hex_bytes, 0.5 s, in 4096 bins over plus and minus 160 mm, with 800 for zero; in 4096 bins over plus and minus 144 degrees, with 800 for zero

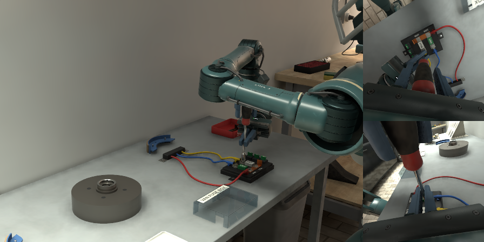R 219 552 1470, -46 29 -84, -87 0 48, 7. L 220 454 1474, 1 100 1, -98 1 -21, 46. Base. Camera 652, 1 31 95, 100 -2 0

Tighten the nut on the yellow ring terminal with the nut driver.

800800800800800800EF18077FD8087FD7FF47B94E800800800
